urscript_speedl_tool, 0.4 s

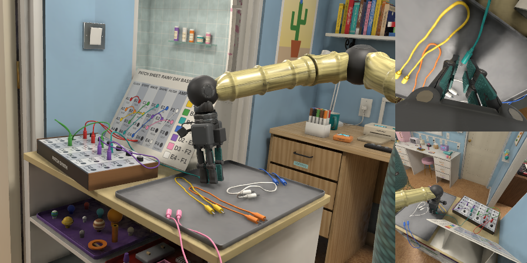R 66 366 1041, 18 98 -11, 53 0 85, 20. Base. Camera 1217, 2 23 97, 100 -8 0

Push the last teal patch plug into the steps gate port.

speedl(in_tool([-0.019, 0.001, -0.095, 0.00, 0.00, 0.00]), a=5)
rq_move(147)
set_base([0.000, 0.000, 0.000])
